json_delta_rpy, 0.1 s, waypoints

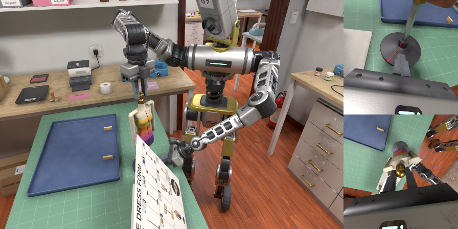R 450 -256 371, 0 0 -100, -87 50 0, 25. L 441 -206 29, 14 -82 -56, -99 -17 0, 0. Base. Camera 1099 15 751, -81 -19 -56, -23 97 0

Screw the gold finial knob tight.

{"right": {"position": {"x": 0.1, "y": -2.0, "z": -0.1}, "rotation": {"roll": 0.0, "pitch": 0.0, "yaw": -0.8}, "grip": 0.17}, "left": {"position": {"x": -0.3, "y": -0.3, "z": -5.9}, "rotation": {"roll": 0.8, "pitch": 0.2, "yaw": 0.1}}}
